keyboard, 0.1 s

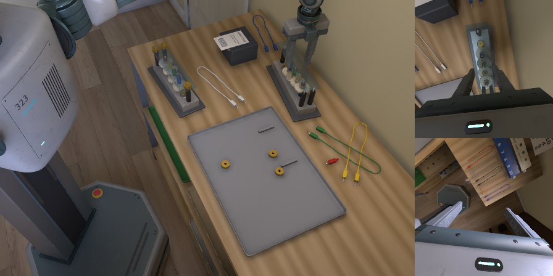R -312 561 39, 0 100 0, -26 0 -97, 128. L 284 875 958, 0 100 0, 97 0 25, 56. Base. Camera 1789, -2 80 59, 100 2 0

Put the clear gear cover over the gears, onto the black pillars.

L> f2 x10
